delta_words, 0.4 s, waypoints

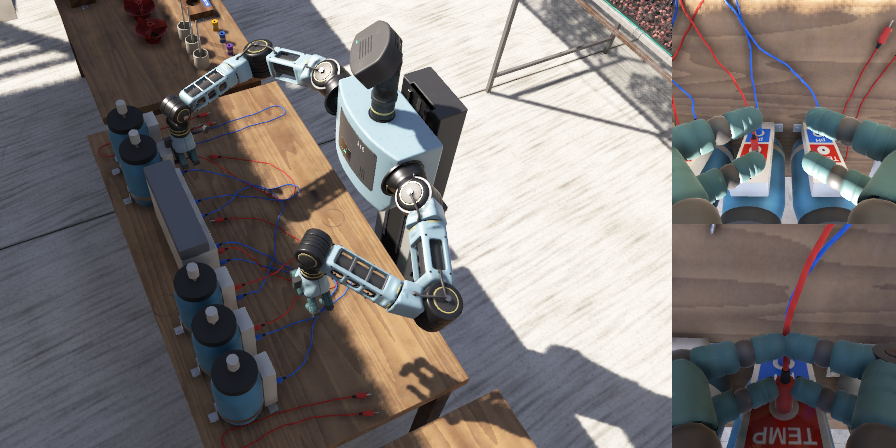R -396 1537 1373, -1 100 -1, 49 0 -87, 0, tips 19 -5 107, 19 6 107, -19 12 107, -19 -11 107. L 7 1384 800, 0 100 0, 45 0 -89, 26, tips 19 21 109, 19 -21 109, -19 -21 109, -19 21 109. Base. Camera 1626, 4 80 60, 100 -5 0

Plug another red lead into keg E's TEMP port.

R right 2 up 8 away 1 tipaway 0 open 32t500481502i500518502m500511502r500488502 L left 1 tipaway 0 open 1t500500500i500500500m500500500r500500500 B500500500
